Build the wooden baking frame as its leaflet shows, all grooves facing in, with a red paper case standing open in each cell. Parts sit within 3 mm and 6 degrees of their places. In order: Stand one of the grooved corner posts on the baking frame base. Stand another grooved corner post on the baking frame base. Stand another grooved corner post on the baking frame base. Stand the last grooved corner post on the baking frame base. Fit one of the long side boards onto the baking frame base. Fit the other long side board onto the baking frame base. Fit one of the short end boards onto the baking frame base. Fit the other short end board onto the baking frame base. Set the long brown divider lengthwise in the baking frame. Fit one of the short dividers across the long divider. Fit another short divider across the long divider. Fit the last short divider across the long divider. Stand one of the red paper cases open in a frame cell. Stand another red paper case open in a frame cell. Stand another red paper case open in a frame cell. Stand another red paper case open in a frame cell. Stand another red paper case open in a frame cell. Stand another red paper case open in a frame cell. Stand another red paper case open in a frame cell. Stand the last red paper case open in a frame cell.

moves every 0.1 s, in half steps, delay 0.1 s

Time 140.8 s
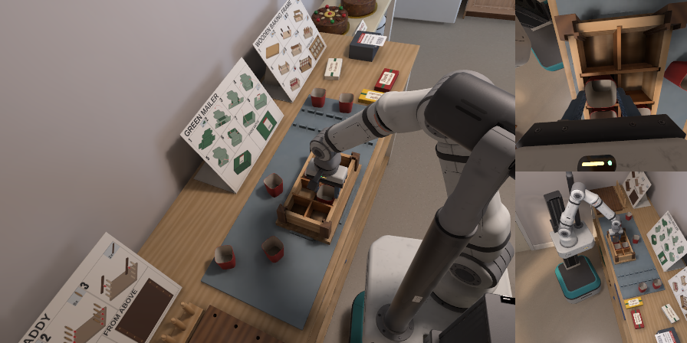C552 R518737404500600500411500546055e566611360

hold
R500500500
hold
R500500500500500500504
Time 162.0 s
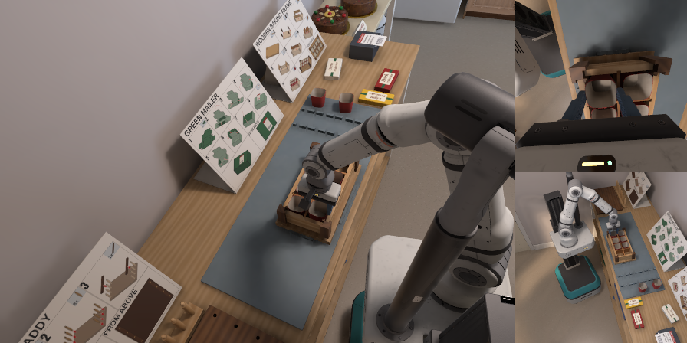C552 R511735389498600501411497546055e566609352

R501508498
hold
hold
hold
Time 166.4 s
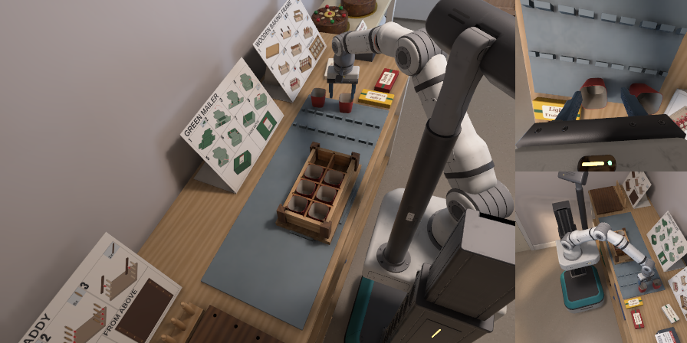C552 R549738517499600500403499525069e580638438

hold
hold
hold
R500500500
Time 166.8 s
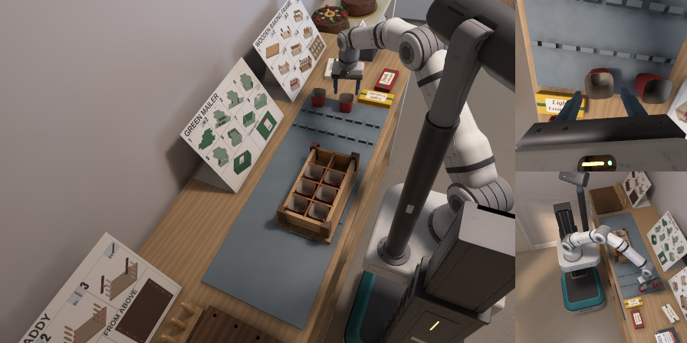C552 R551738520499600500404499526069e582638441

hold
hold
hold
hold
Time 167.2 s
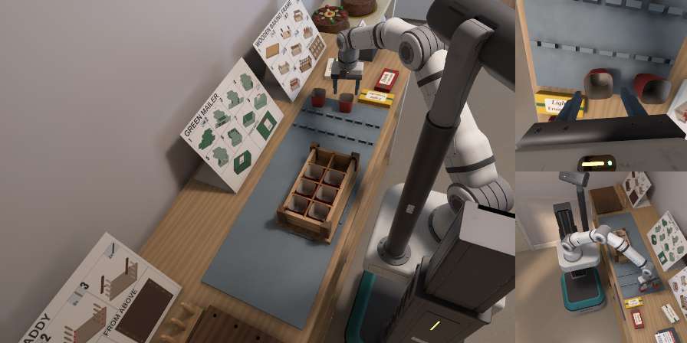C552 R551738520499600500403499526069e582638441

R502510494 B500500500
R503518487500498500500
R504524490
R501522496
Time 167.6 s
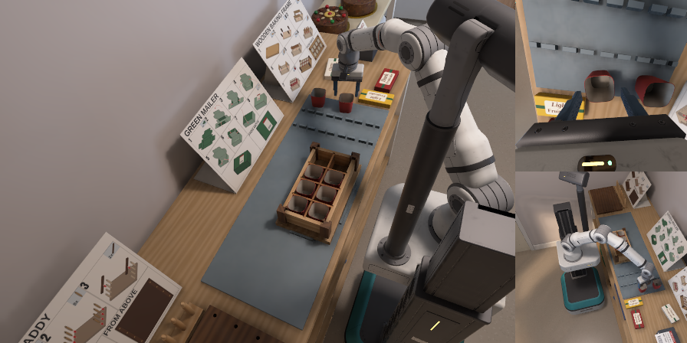C552 R551740518499600500403499525069e582638441

R501516498
hold
hold
R500498500500500500483
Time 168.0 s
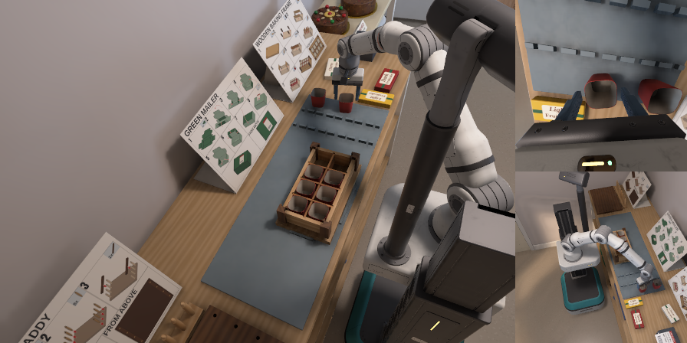C552 R552743518499600500403499525069e582639442

hold
hold
hold
hold
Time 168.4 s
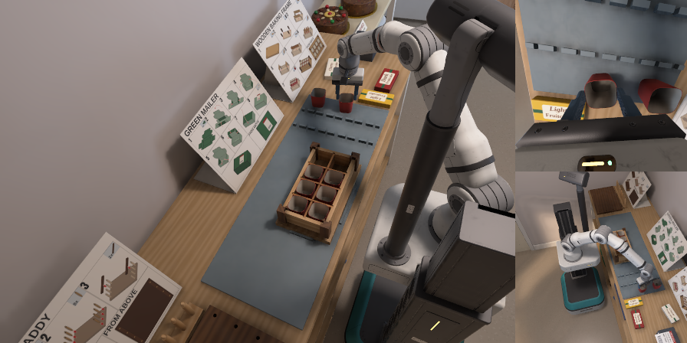C552 R552743518499600500403499525056e582639442

hold
hold
hold
R500478500
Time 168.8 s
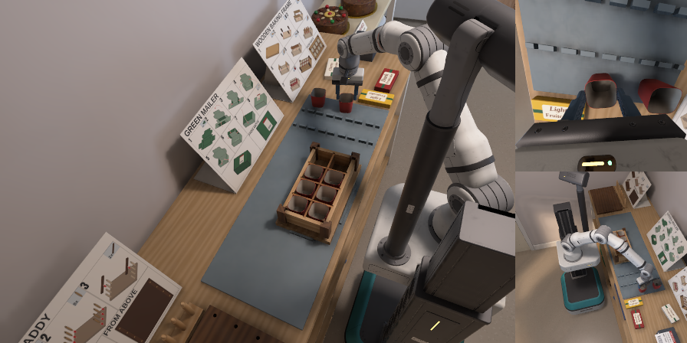C552 R552743518499600500403499525055e582639442

R497454497
R492442482
R483446462500504500500
R471450433500506500500
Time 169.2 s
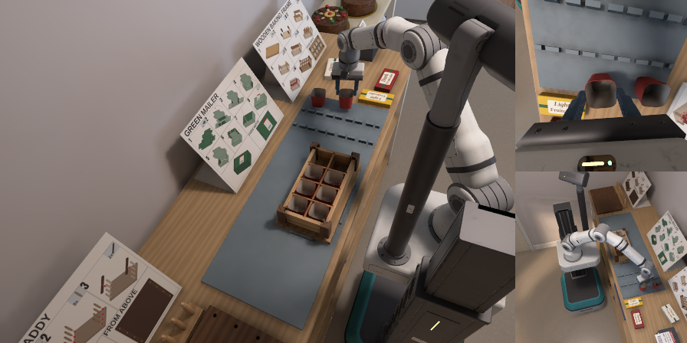C552 R551735516499600500403499525055e582635438

R459454407500508500500
R453458393500510500500
R451464389497510500500
R450466390497508500500
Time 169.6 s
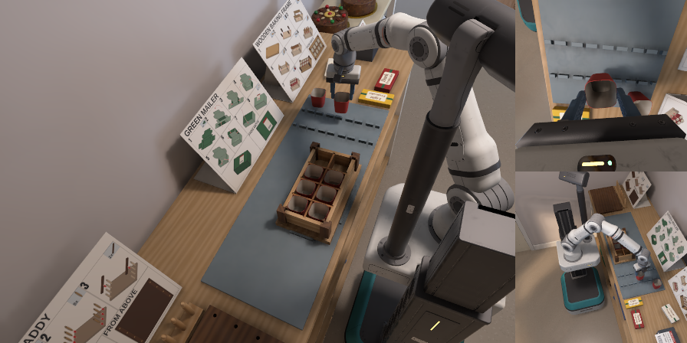C552 R543725498499600501405499531055e581623424

R450466390499508502500
R451466389499510502500
R451466389497510500500
R451466389498510499500
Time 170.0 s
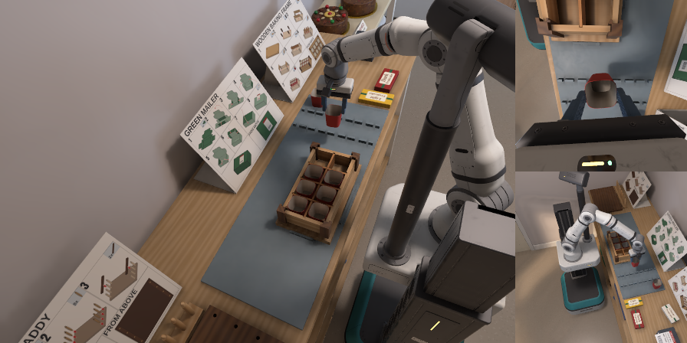C552 R532718474499600501407499537055e582614408

R451466392498510499500
R456474398499508502500
R461488413499508502500
R473510442
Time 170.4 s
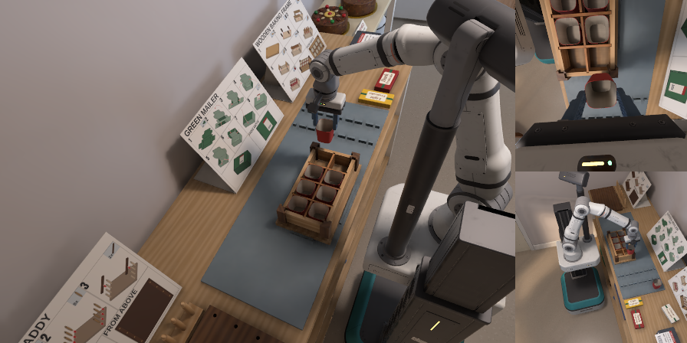C552 R522711450499600501410499544055e583609394

R484530470497502500500
R494544489
R498546499
R500530500
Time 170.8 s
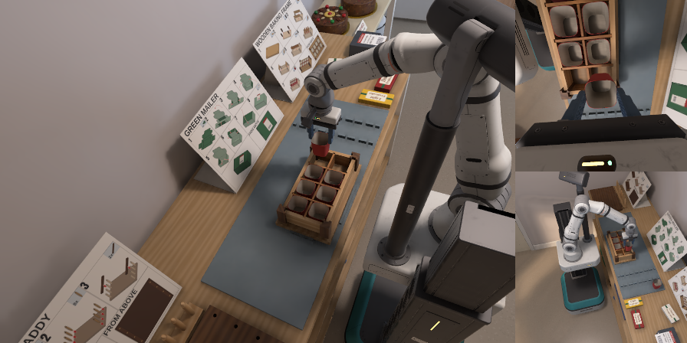C552 R518716442499600500411499546055e581609392

hold
R500500500
hold
R500504500
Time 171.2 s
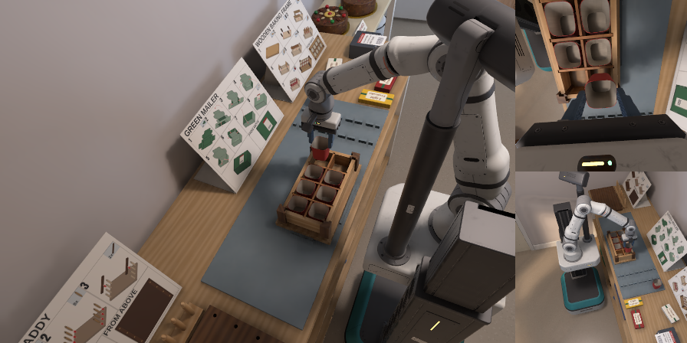C552 R518720442499600499411499546055e580610394

R500520500503500500500
R500540500
R499554502
R502558501
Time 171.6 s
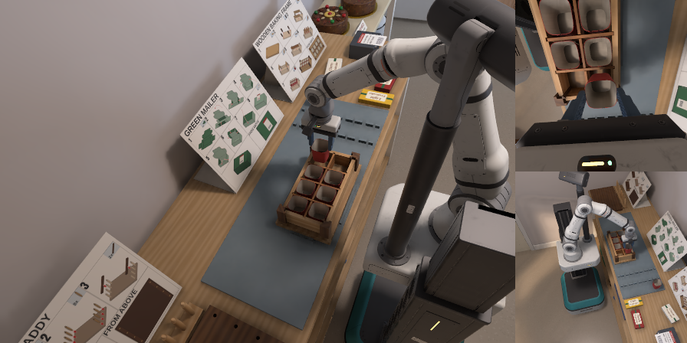C552 R518725442499600501411499546055e578611395

R502550501
R500540500
R500528500
R500518500
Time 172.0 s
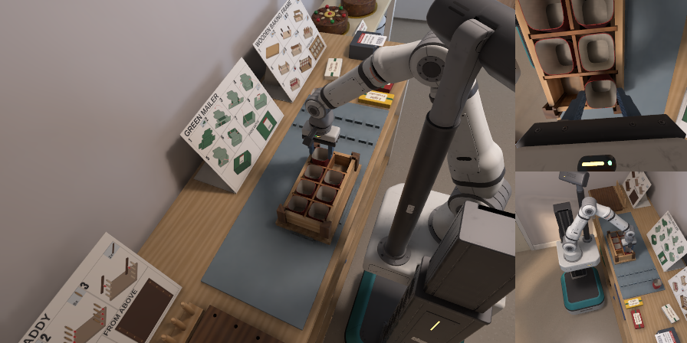C552 R518736442499600500411499546055e573614399

R501508498
hold
hold
R500502500500500500510
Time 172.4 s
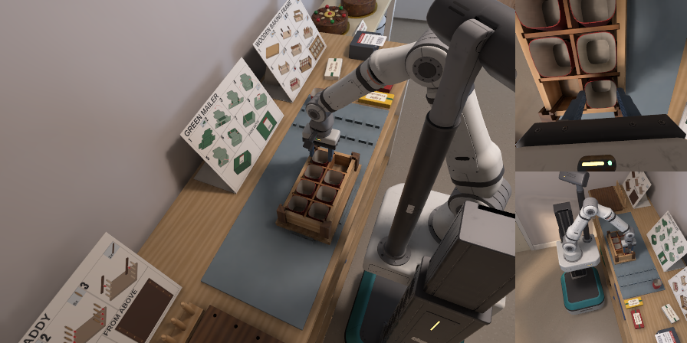C552 R518738442499600501411499546055e572615400

R500502500500500500504
hold
hold
R500494500
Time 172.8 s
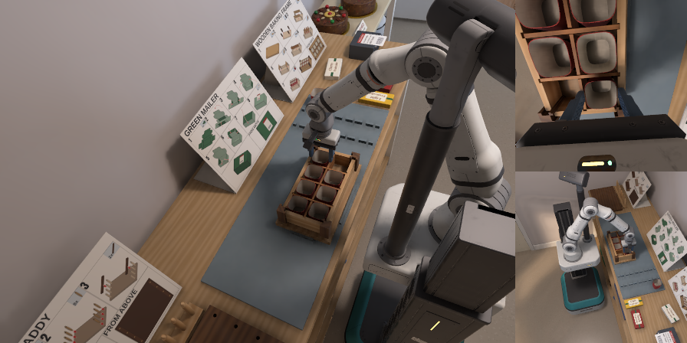C552 R518738442499600501411499546059e572615400

R500476500
R499456502
R502452513
R504460532
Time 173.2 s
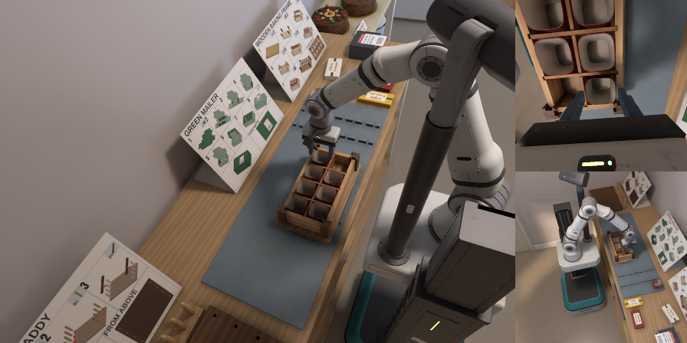C552 R518733442499600501411499546059e574613398

R506478566498498499500
R508494597500496500510
R510508617500496500500
R510514623
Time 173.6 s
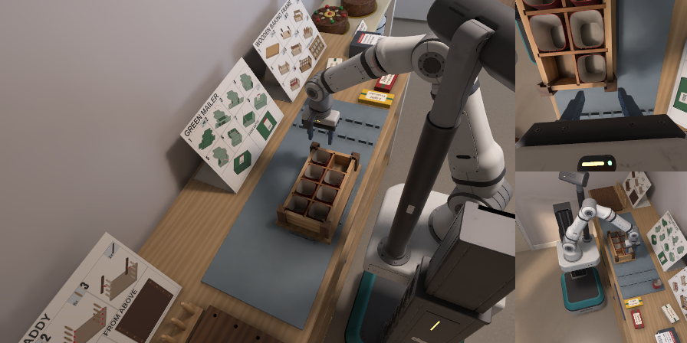C552 R519728455499600500411499545059e575615403

R510518623501496498500
R512518624
R512516624502496501500
R512516624502496501500
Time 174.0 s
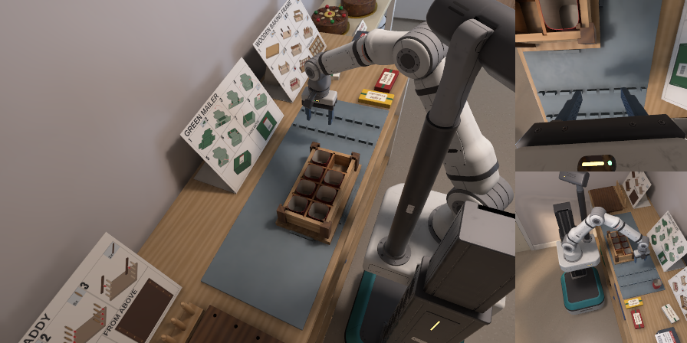C552 R522731482500600500409500542069e571624419

R510518623500496500500
R509518624501496498500
R510518623503496500500
R510516614502496501500
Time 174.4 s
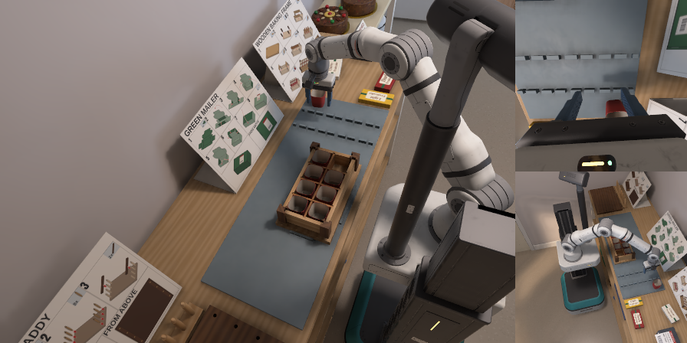C552 R524735509500600500408500540069e569640436

R509512590
R504510562
R501504533503498500500
hold
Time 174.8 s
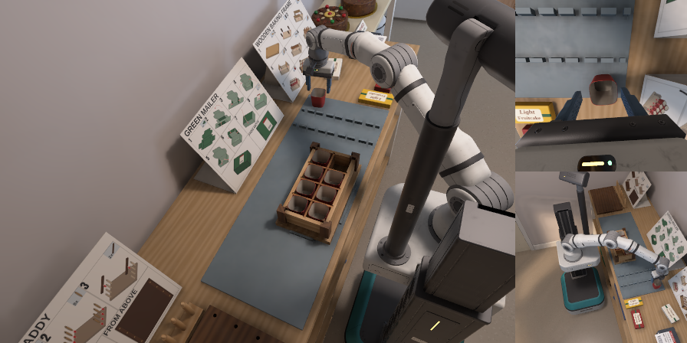C552 R526738529499600500407499538069e568657449

hold
hold
R498510499
R498520499
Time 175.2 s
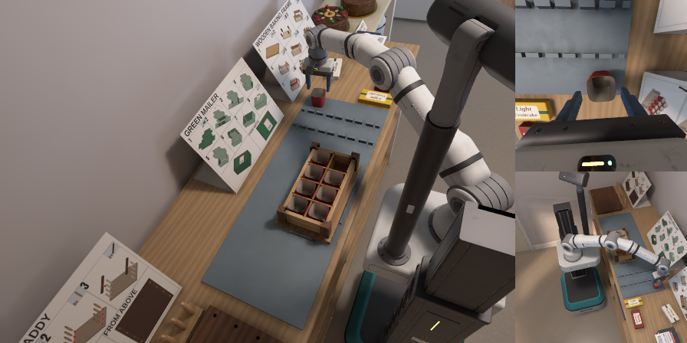C552 R525738531499600501407499537069e568658450

R498524499
R500520500
R500512500
hold
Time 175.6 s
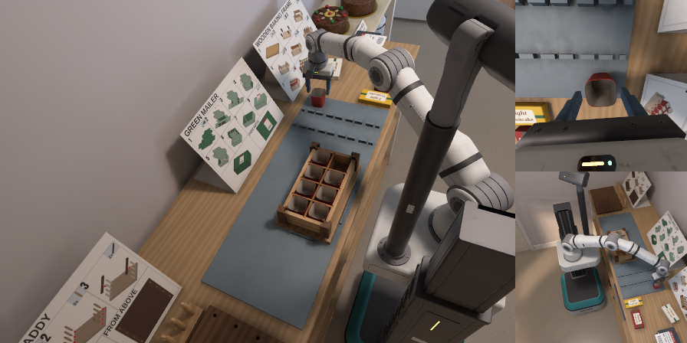C552 R525743530499600501407499537069e568660450

hold
R500498500500500500483
hold
hold
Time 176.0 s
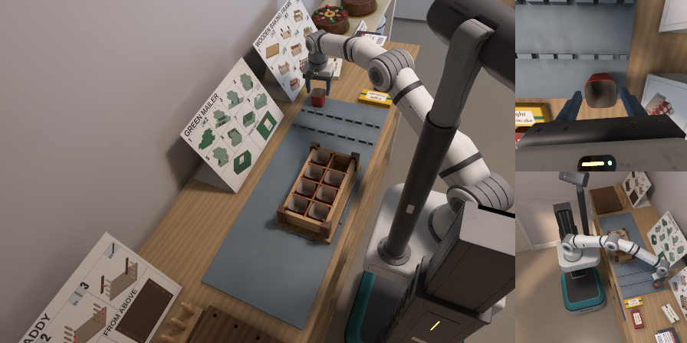C552 R525743530499600501407499537069e568660451

hold
hold
hold
hold
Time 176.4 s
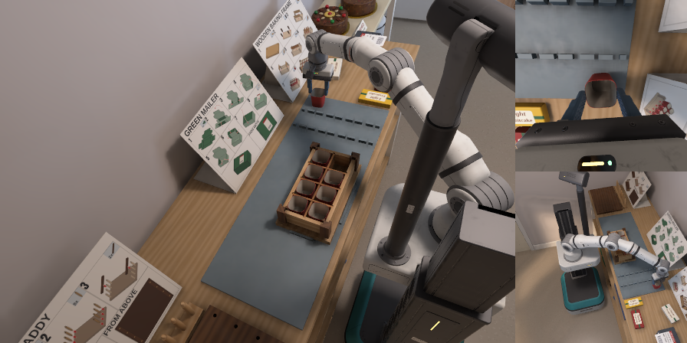C552 R525743530499600500407499537055e568660451

hold
R500478500
R500458497
R502448483
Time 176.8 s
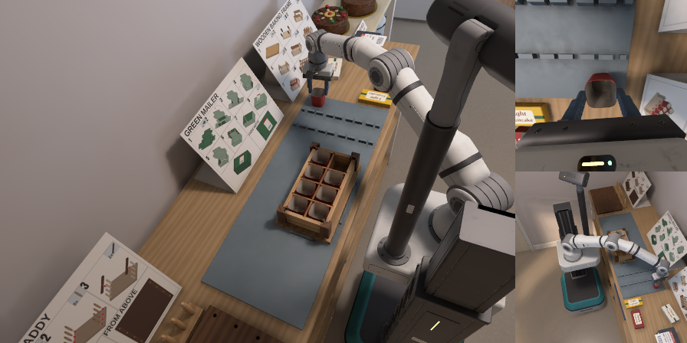C552 R525742531499600500407499537055e568660450

R502452467500502500500
R504456437
R509462407500502500500
R510468390500504500500
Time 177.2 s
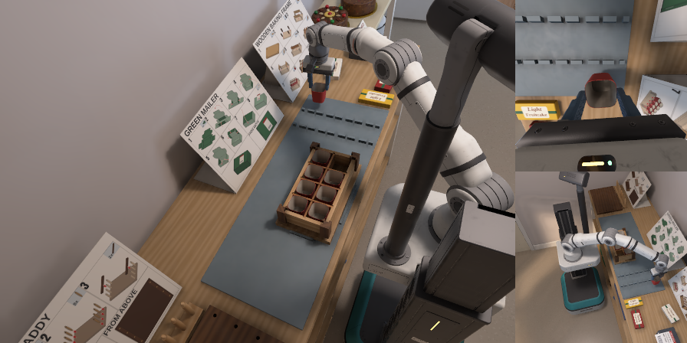C552 R526731523499600501407499538055e570648444

R510474384
R509478383497504500500
R510478384499504502500
R510478384
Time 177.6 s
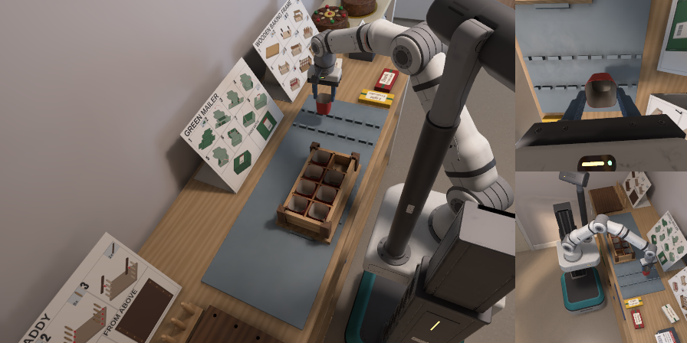C552 R528725499499600501408498540055e574628426

R509478383500504500500
R509478383
R510478384498504499500
R510478384
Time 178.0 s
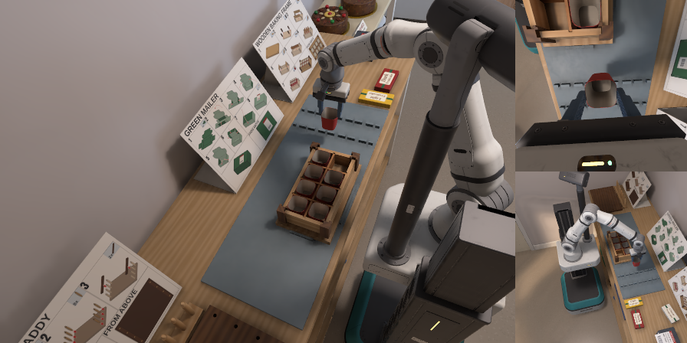C552 R530721473498600502410497543055e580615408

R507478385497502500500
R509478386499504502500
R509482392
R506494413
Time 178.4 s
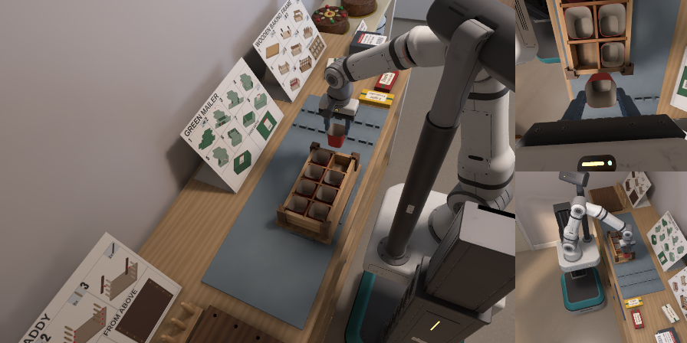C552 R533716448498600502411497545055e589607391

R504508440497502500500
R499522470
R499528489
R498520499500500500500
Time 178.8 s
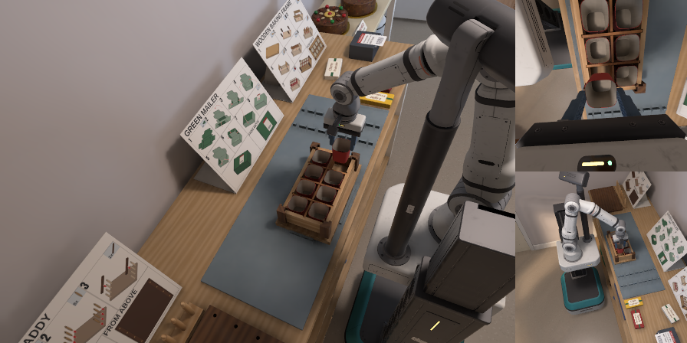C552 R534717434498600501411497546055e593605383

R500508500
hold
hold
R499520502
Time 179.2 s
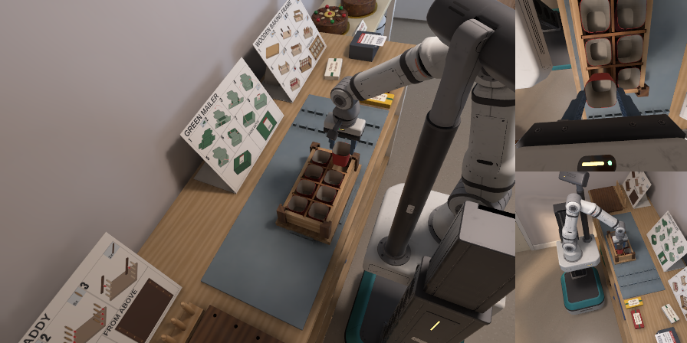C552 R534720434498600501411497546055e592605384

R500540503500498500500
R500554503
R500558500
R500550500
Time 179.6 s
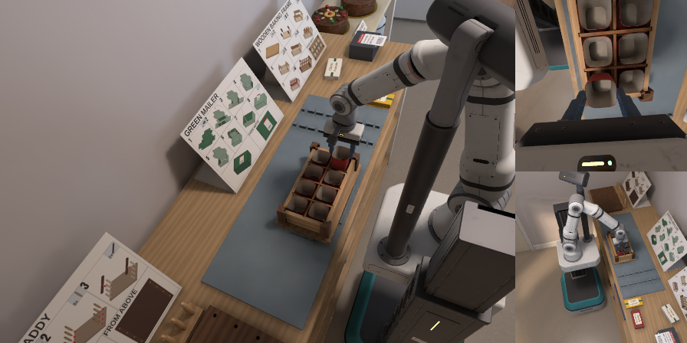C552 R534728434498600501411497545055e588607388

R500540500
R500528500
R500518500
hold
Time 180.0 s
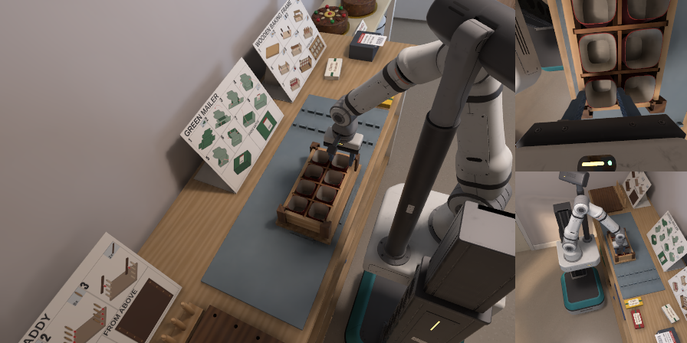C552 R534737434498600501411497545055e583609392

hold
R500500500
hold
R500500500500500500510
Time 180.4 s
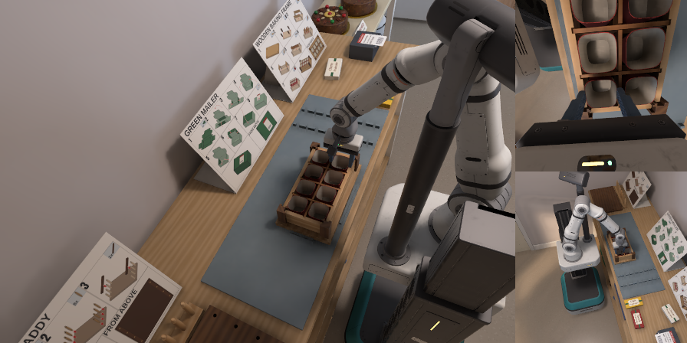C552 R534738434498600501411497545055e582609393

R500500500500500500504
hold
hold
R500498500
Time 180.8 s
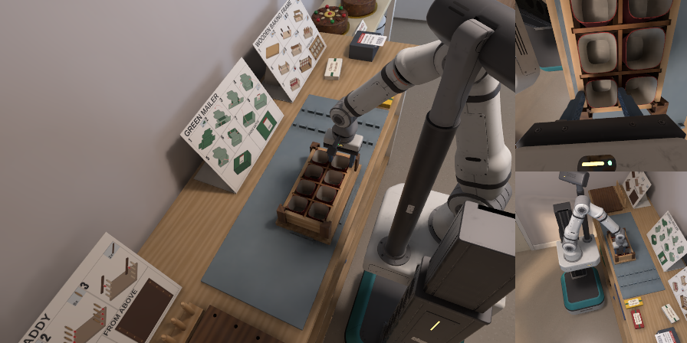C552 R534738434498600501411497545059e582609393

R500482500
R498464496
R492448482
R483438467
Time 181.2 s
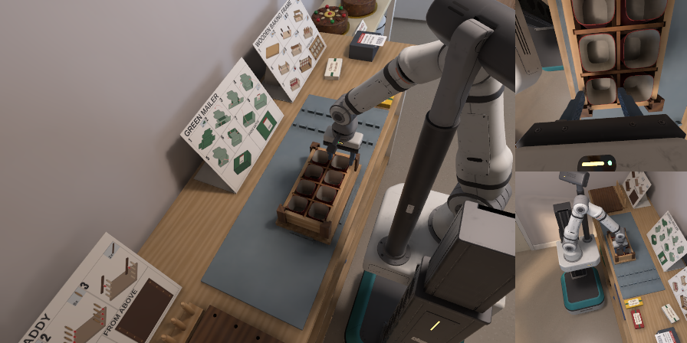C552 R534734434498600501411497545059e585608391

R475428449
R470424437498500499500
R467422432
R465424433498500499500
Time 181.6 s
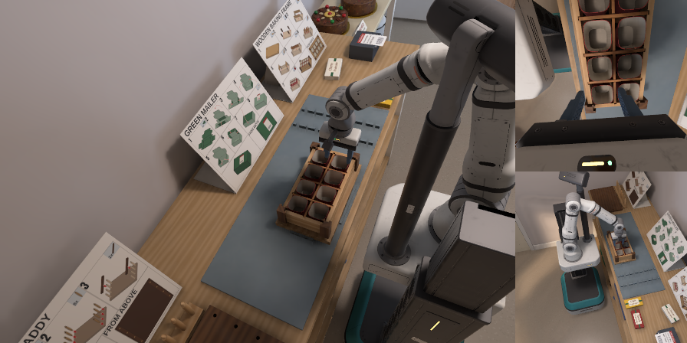C552 R529719424498600502411497545059e592605381

R467426434498500499500
R470430437
R475446452
R483464467
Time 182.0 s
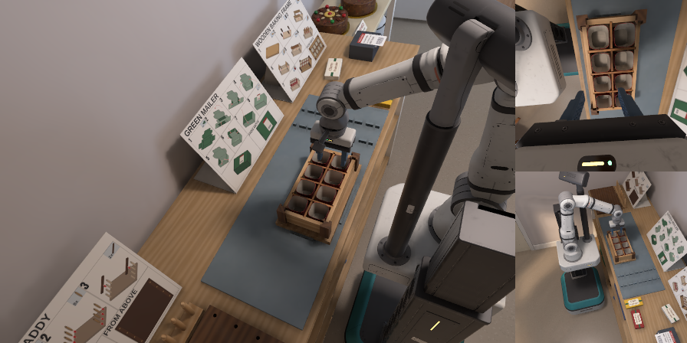C552 R522703409499600501411498546059e599603374

R490482484
R497494495498500499500
hold
hold
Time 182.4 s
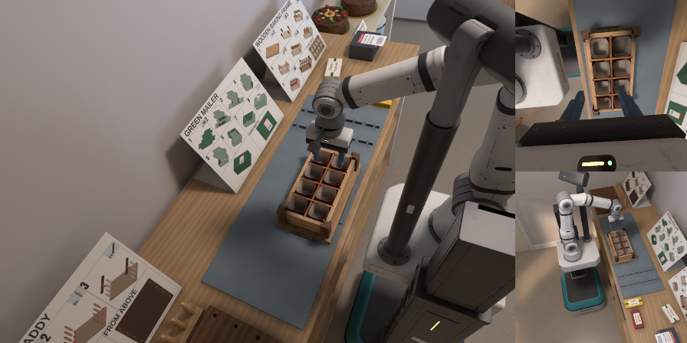C552 R520698405499600501411499545059e600603373

hold
hold
hold
hold
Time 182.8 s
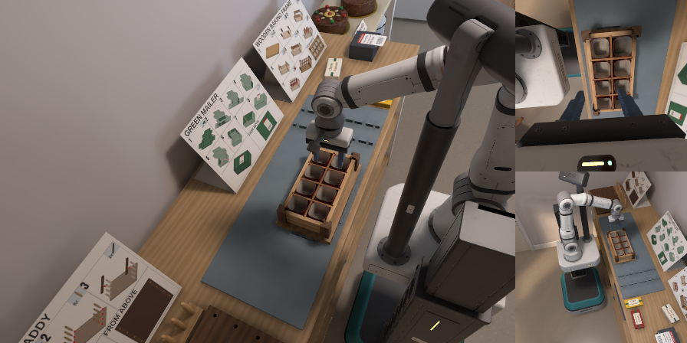C552 R520698405499600500411499545059e600603373

hold
hold
hold
hold
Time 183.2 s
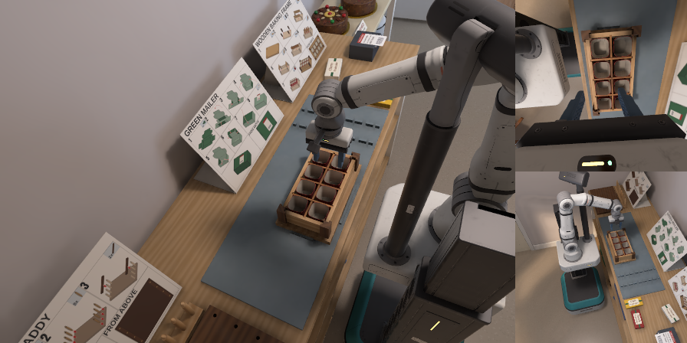C552 R520698405499600500411499545059e600603373

hold
hold
hold
hold
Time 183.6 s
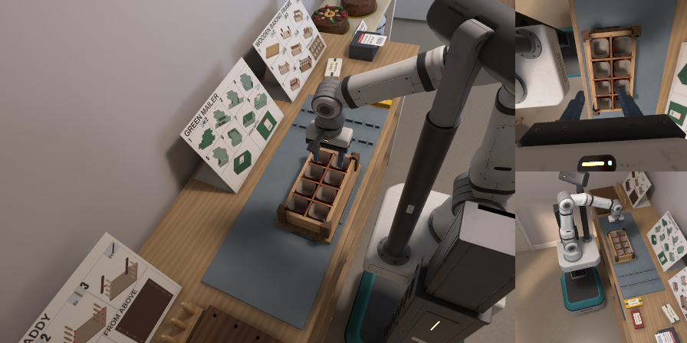C552 R520698405499600500411499545059e600603373

hold
hold
hold
hold
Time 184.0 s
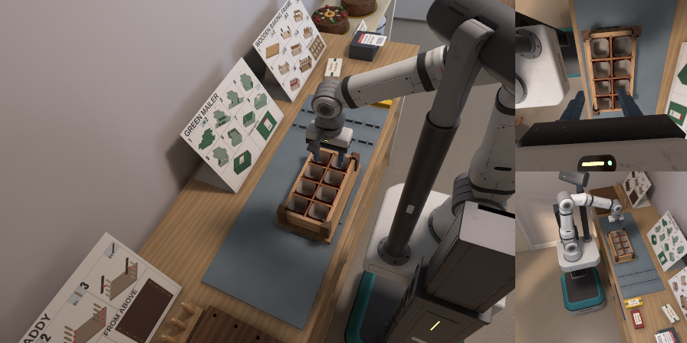C552 R520698405499600500411499545059e600603373

done
